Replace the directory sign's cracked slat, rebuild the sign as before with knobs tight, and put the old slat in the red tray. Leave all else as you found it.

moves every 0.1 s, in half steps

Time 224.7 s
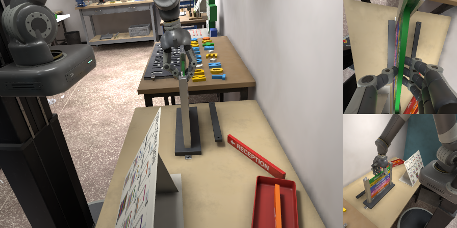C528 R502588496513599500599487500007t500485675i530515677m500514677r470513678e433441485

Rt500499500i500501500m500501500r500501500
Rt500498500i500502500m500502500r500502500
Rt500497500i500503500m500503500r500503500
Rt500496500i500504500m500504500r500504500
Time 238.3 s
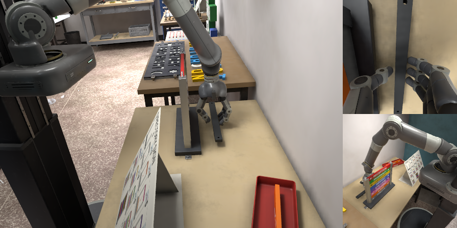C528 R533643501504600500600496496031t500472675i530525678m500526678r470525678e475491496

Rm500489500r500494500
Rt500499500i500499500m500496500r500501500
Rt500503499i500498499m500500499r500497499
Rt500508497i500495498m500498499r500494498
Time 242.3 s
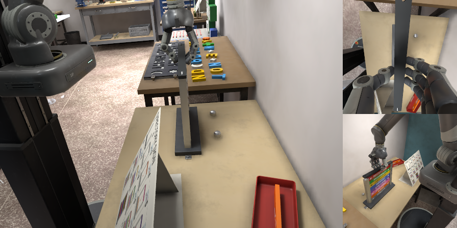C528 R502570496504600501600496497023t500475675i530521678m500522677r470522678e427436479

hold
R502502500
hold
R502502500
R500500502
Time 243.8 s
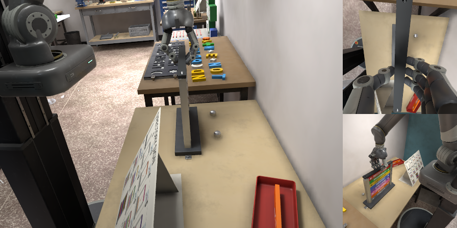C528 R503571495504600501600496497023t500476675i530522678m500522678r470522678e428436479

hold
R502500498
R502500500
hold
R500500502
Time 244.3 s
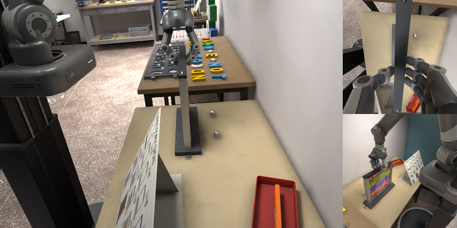C528 R503571495504600501600496497023t500476675i530522678m500522678r470522678e428436479

hold
R498500502
hold
R498500500
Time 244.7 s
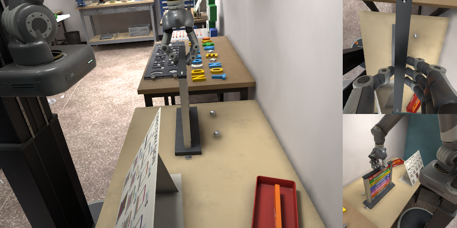C528 R503571496504600501600496497023t500476675i530522678m500522678r470522678e428436480

R498502498
hold
hold
hold
R500506500t500511496r500494498
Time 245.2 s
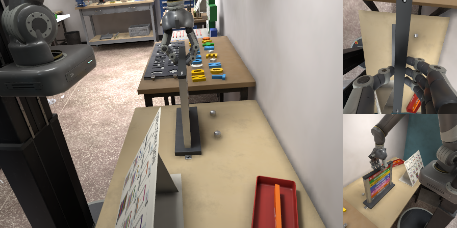C528 R503572496504600501600496497023t500476675i530522678m500522678r470522678e428436480

R500512500t500508497i500494498m500496499r500495499
R500510498t500503499i500498499m500499500r500498500
Rt500499500i500501500m500501500r500501500
Rt500498500i500502500m500502500r500502500
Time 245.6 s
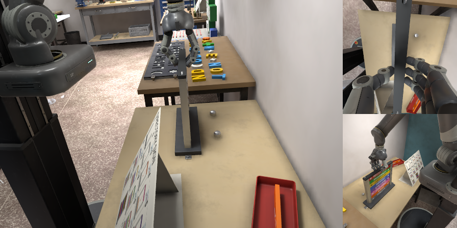C528 R503573496504600501600496497025t500475675i530523679m500523678r470522678e429437480

Rt500497500i500503500m500504500r500503500
Rt500496500i500504500m500504500r500504500
R500500500t500493500i500507500m500506500r500507500
Rt500495500
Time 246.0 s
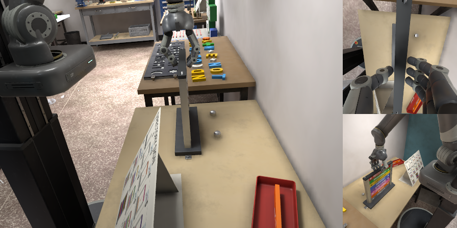C528 R502574496504600501600496497036t500469676i530528679m500528678r470528678e429437480

Rr500504500
hold
hold
hold
R500468500i500500499
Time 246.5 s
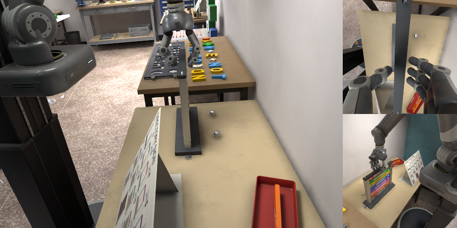C528 R502573495504600501600496497040t500467676i530531679m500530678r470530678e429437480

R504438506500498500500t500498500i500502499m500502500r500502500e469482486
R532434528500492500500
R564450556500486500500m500502500
R587468574498482502500
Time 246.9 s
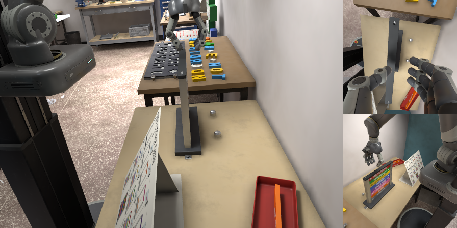C528 R512560504504600501600496504043t500466676i530533678m500532678r470532678e427436481

R594482580498480502500
R590506578500476502500
R581536571500472502500
R562574552500472500500
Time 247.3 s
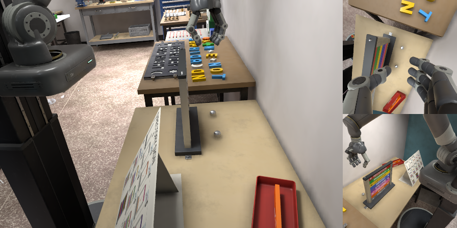C528 R531564520501600500597499523044t500466676i530533678m500532678r470532678e443449491

R538606531502474500500
R515620511502476498500e548556525
R504624502502478498500e540552521
R498626498502480498500
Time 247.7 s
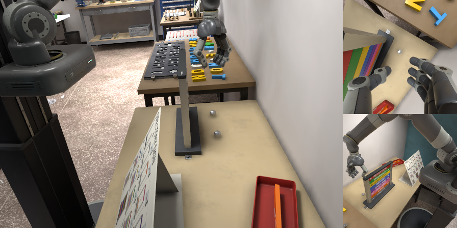C528 R534590523500600500592500540044t500466676i530533678m500532678r470532678e455463498

R498628498502480500500
R500626498500480500500
R500624498500480498500
R498624498500480498500
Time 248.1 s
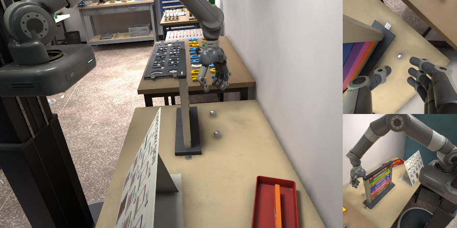C528 R534618523499600499584501554044t500466676i530533678m500532678r470532678e465478500

R498616498502484498500
R500594498502490498500
R498568498
R498536498
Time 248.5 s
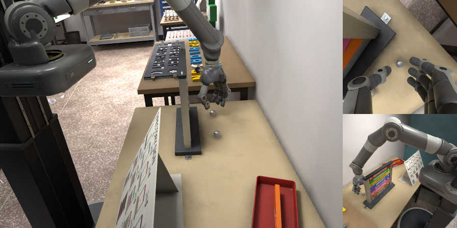C528 R534636523499600499581501559044t500466676i530533678m500532678r470532678e472492501

R498512498
R500500500
hold
R500504500t500502500i500498500m500498500r500498500
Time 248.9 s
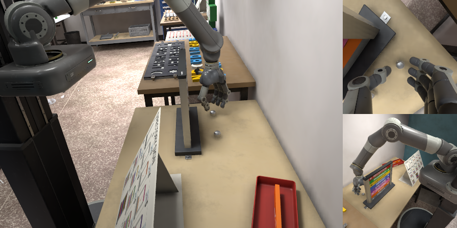C528 R534637523500600500581500559044t500466676i530533678m500532678r470532678e472493501

R500522500t500503500i500499500m500499500
R498540500t500502500i500498500m500498500
R498546500t500503500r500498500
R500538500i500497500m500497500r500496500
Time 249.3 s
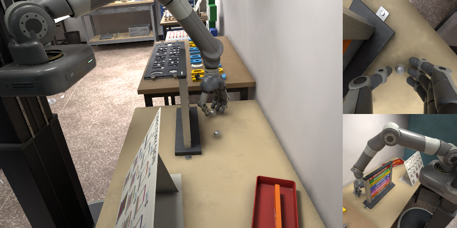C528 R533645523500600500581500559039t500468676i530531678m500530678r470530678e474499502

R500522500t500511500i500490500m500489500r500488500
Rt500511500i500489500m500489500r500488500
Rt500510500i500489500m500490500r500495500
Rt500499500i500496500m500501500r500495500
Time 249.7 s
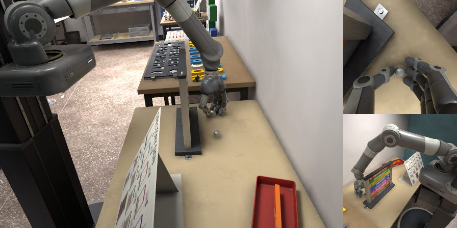C528 R534646523500600500581500559026t500475676i530520678m500524679r470520678e474501502

Rt500501499i500501500m500498499r500499499
Rt500505498i500501500m500496499r500497499
Rt500509497i500498499m500494498r500496498
R500498498t500511497i500496499m500493498r500496499
R500478498m500492498e492482503
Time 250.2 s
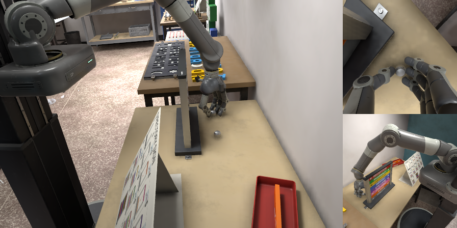C528 R534646523500600500581500559025t500477675i530519677m500525678r470516677e474501502

R500450500e486462503
R498426502500494500500t500507498m500489497r500499500e484444497
R500412500500484500500r500499500e481434489
R500396498500474502500
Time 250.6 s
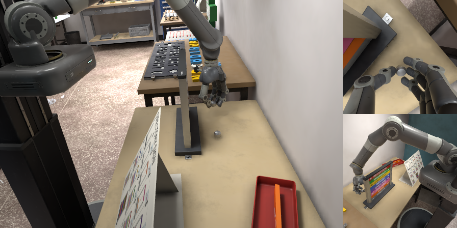C528 R534632523501600500577499564025t500478675i530517677m500526679r470514677e471489501

R500382498498468502500
R500374500498464500500
R498374500500462500500
R500374500500464502500
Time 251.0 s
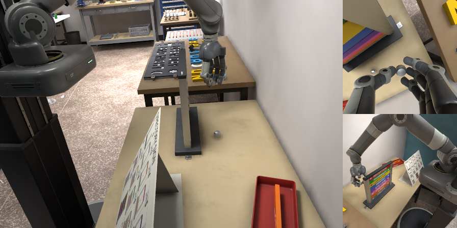C528 R533605523501600501558499582025t500478675i530517677m500526679r470514677e464471494

R502374500498464502500
R502372500498462502500e464442474
R500372500498462502500
R500372500498464502500
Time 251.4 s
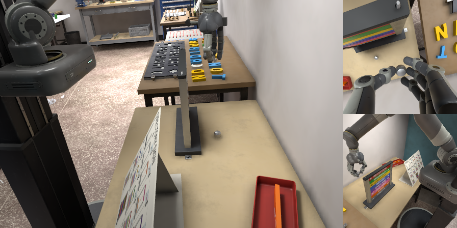C528 R533577523501600501533499595025t500478675i530517677m500526679r470514677e456457487

R500374498498464502500
R494376502498462502500
R486382505500458502500
R469408510500448502500
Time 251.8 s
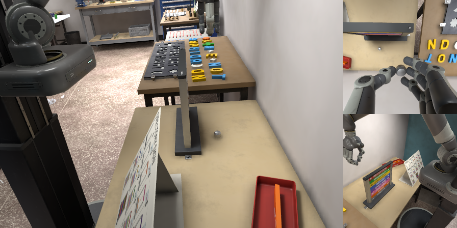C528 R532550523500600501503499600025t500478675i530517677m500526679r470514677e449448481

R453440515498438500500
R439466520498428500500
R431482523498422502500
R425494523498422502500
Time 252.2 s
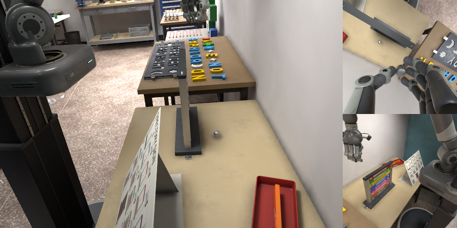C528 R519541528500600500452500588025t500478675i530517677m500526679r470514677e440441476

R423502523500422500500e461478491
R435516521500420500500
R455530515500420502500i500499500m500487497
R478546508500422502500
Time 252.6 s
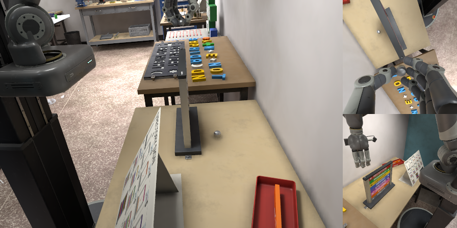C528 R505544532500600500410500544025t500478675i530517677m500526679r470514677e435437474

R492556503500424500500
R496562502500434500500
R498562500500448500500
R500560500500472500500
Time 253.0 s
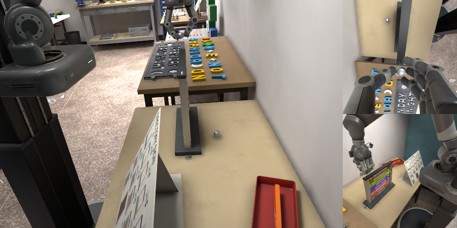C528 R504556532500600500400500499025t500478675i530516677m500526679r470514677e441440474

R500552498500492500500
R500530500
R500508500
hold
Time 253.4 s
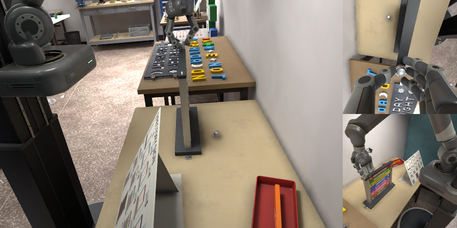C528 R504565533500600500400500491025t500478675i530516677m500526679r470514677e444443475

hold
R500500498
R502504496
R502506496
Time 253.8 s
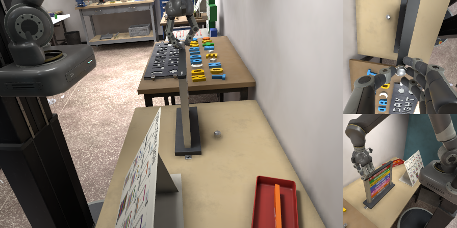C528 R504565532500600500400500491025t500478675i530516677m500526679r470514677e444443475

R500508498
R500508500
R500508500
Rm500487496r500499500
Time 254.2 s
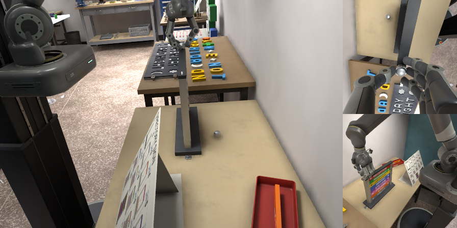C528 R505567532500600500400500491025t500477676i530516677m500525679r470514677e445443475

hold
hold
R500502498500544500500
R498502498500588500500e483496521
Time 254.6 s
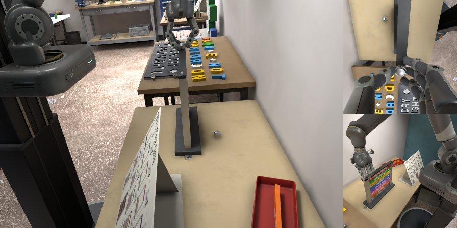C528 R504567532500600500401500514025t500477676i530516677m500525679r470513677e444443476

R496502498500602500500
R496502498500604500500
R496502498500606500500
R496502498500606500500
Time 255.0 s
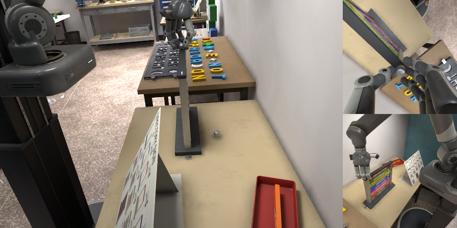C528 R504567531500600500440500580025t500477676i530516677m500525679r470513677e440442480

R496500500500604500500
R496500500500604500500e478498528
R496502500500606500500
R496500502498608500500
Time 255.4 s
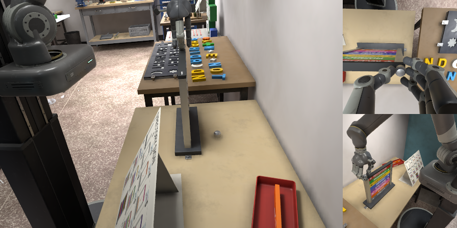C528 R504567531500600500516499599025t500477676i530516677m500525679r470513677e436442485

R496500502498608500500
R496500504500610500500
R496500504500610500500
R498500504500608500500
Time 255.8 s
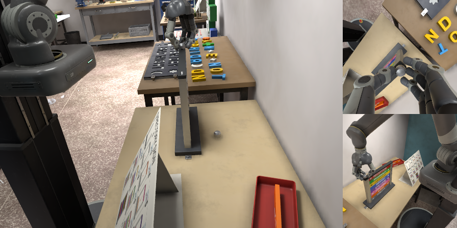C528 R503567532500600500585500553025t500477676i530516677m500525679r470513677e433443490

R498500504500608500500e480508529
R498500504500608500500
R500500504500608500500
R500500502500608500500
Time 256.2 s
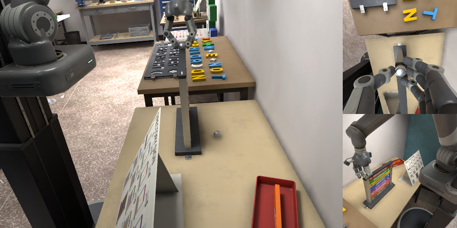C528 R504567532500600500599500483025t500477676i530516677m500525679r470513677e428444496

R500500502500608500500e478512536
R500500502500608500500
R500500502500608500500
R502500500500608500500
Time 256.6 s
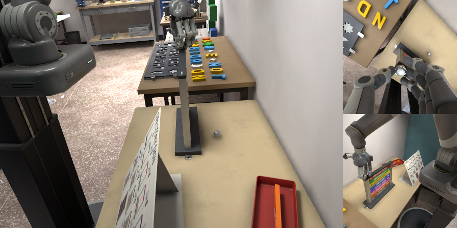C528 R504567532500600500545500411025t500477676i530516677m500525679r470513677e424447504

R502500500500608500500
R500500500500608500500e475524540
R500498500500608500500
R500498498500608500500t500507498
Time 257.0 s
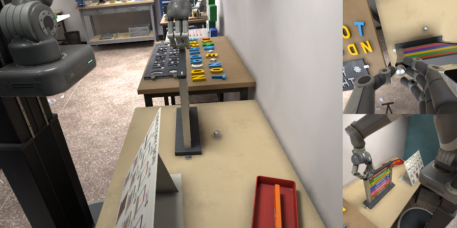C528 R504567532500600500464499407025t500477676i530516677m500525679r470513677e419452512

R500500498500586500500t500504499m500494498
R498500500500552500500t500500499m500501500
R498500500500524500500t500499500i500502500m500502500r500502500
Rt500497500i500504500m500503500r500504500
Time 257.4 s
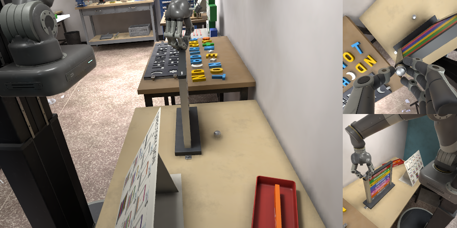C528 R504567533500600500433500425028t500475676i530517677m500527679r470514677e416456517

Rt500496500i500505500m500504500r500505500
R500498498500500500500t500492500i500510501m500506500r500513501
Rt500494500i500509501m500503499r500512501
Rt500496500i500508501m500500499r500510501
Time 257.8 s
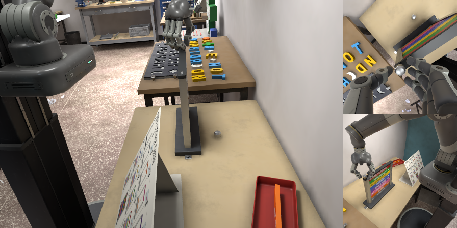C528 R504567532500600500433500426039t500469676i530526678m500531679r470525677e416456517

Rr500505501
R500500500500488500500
R500500498500448500500r500502500
R500498498500410500500r500501500
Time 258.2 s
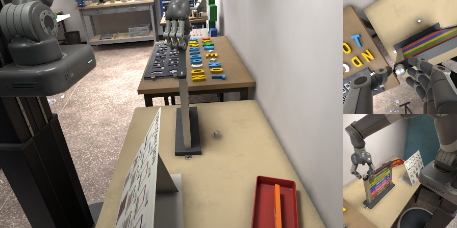C528 R504567532500600500448500415039t500468676i530529678m500530678r470529678e417454515

R500496498500394500500
R500496500502392500500
R500496500502392500500e520478465
R500496500500392500500
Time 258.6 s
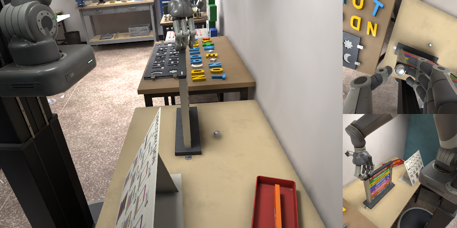C528 R504566532500600500537500407039t500468676i530529678m500530678r470529678e422448506

R498498500500392500500
R500500500500392500500
R500500498500392500500
R500498500500392500500
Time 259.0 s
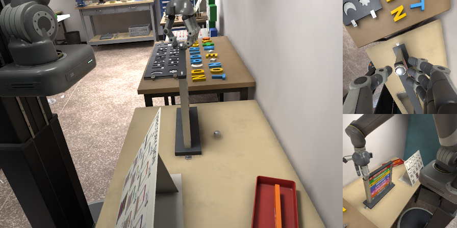C528 R504566532500600500594500465039t500468676i530529678m500530678r470529678e427445499

R500498500502392500500
R500500500500392500500
R500500498500392500500e515496479
R500500500500392502500
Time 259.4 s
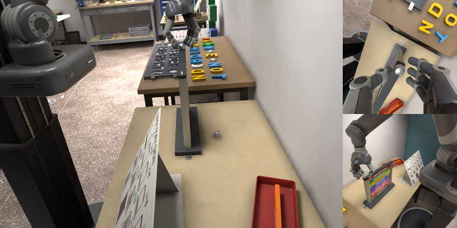C528 R504566532500600500588500547039t500468676i530529678m500530678r470529678e431443492

R498500500500392502500
R500498498500392500500
R500500498500392500500
R500500500500394500500
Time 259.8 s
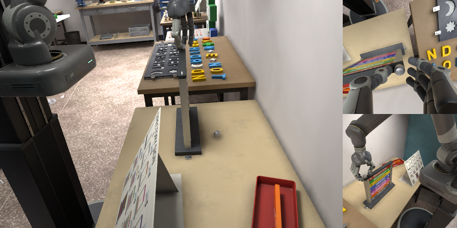C528 R504566532500600500525500597039t500468676i530529678m500530678r470529678e435442487

R500500500500392500500
R500500500500392500500e513498483
R500500498500392500500
R498502500500392500500t500505500i500495500m500495500r500495500
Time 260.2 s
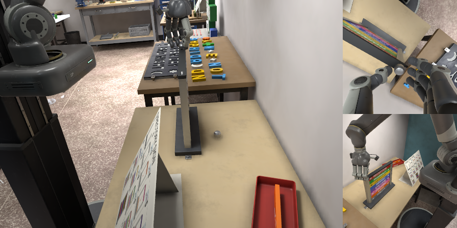C528 R504566532500600500453500588039t500468676i530529678m500530678r470529678e438442482

R500504500500392500500
R500504500500392500500t500505500i500495500m500495500
R500502500500392500500t500505500i500496500m500495500r500496500
R500500500500402500500t500509497i500496499m500496499r500496499e513502485
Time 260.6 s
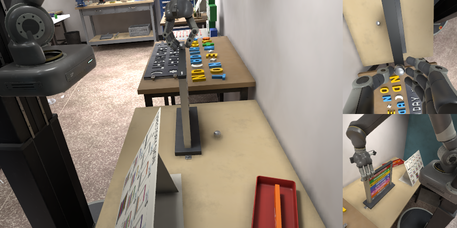C528 R504567532500600500401500515028t500473676i530523678m500524678r470524678e443442477

R500500500500444500500t500520492i500491497m500491497r500491497
R498500500500482500500t500523490i500489496m500489496r500489496
Rt500518492i500493497r500493497
Rt500517494i500496499m500487496r500495499
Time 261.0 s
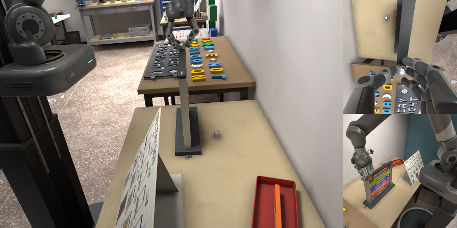C528 R505567532500600500400500499024t500478674i530514674m500525678r470514674e444443476

R494498500500512500500t500513496i500500501m500487497r500500501
R494500500500550500500t500511497m500488497
R494500500500588500500t500508498i500503502m500492498r500503502
R494500500500604500500t500506498i500504501m500493498r500504501
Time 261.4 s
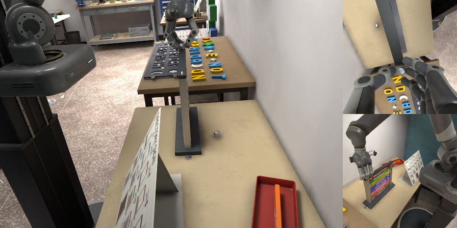C528 R504567532500600500409500542024t500477675i530515676m500524678r470515676e442442478

R494500500500606500500t500503499i500505502m500495499r500505502
R496500502500608500500t500501499i500505501m500496499r500505501e480500523
R496500502500610500500t500501500i500504501m500497499r500504501
R496500502500610500500m500496499
